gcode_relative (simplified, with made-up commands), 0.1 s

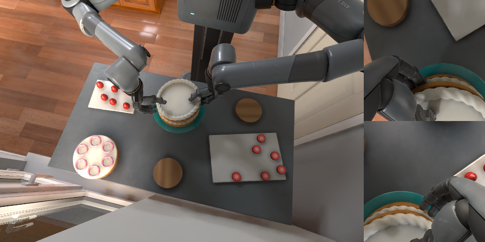R 457 -122 960, -32 67 -67, 28 -61 -74, 49, tips 17 14 124, 27 80 124, 6 80 124, -16 80 121. L 393 11 960, 32 -67 -67, 29 -60 74, 26, tips 17 -29 123, 26 -72 124, 6 -71 125, -15 -76 121. Base. Camera 710 49 1614, -31 -9 -95, -27 96 0

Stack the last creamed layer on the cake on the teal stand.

T1 G91 G1 X-0.5 Y0.8 Z0.7 A0.0 B0.0 C0.0 S48.5
T2 G91 G1 X-1.2 Y2.9 Z0.9 A0.0 B0.0 C0.0 S28.1
T2 M100 (thumb) -0.1 1.1 0.0
T2 M100 (index) 0.0 -1.2 -0.5
T2 M100 (middle) 0.0 -1.6 0.1
T2 M100 (ring) 0.2 -1.5 0.5
